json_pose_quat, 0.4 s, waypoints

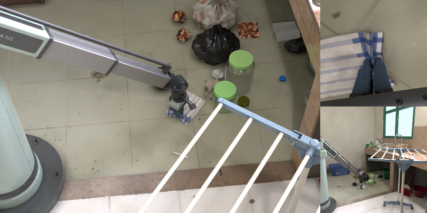R 779 294 13, 0 0 -100, -64 -77 0, 9. Camera 625 -1264 2032, 3 62 -78, 100 -8 -3
{"arm": {"position": [0.779, 0.294, 0.013], "rotation": [0.002, 0.940, -0.341, -0.001], "gripper": 0.009}}

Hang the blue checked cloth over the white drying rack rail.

{"arm": {"position": [0.784, 0.300, 0.010], "rotation": [0.002, 0.939, -0.343, 0.000], "gripper": 0.004}}
